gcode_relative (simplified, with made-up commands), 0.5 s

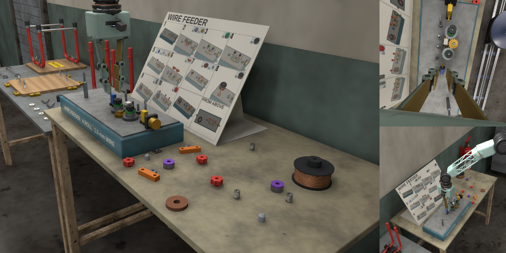R 835 454 964, 0 0 -100, -100 2 0, 26. Base. Camera 309 -644 1308, 57 73 -38, 79 -61 1

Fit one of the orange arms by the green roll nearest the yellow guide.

G91 G1 X-22.6 Y-87.6 Z36.7 A0.3 B0.0 C-17.8 S65.7
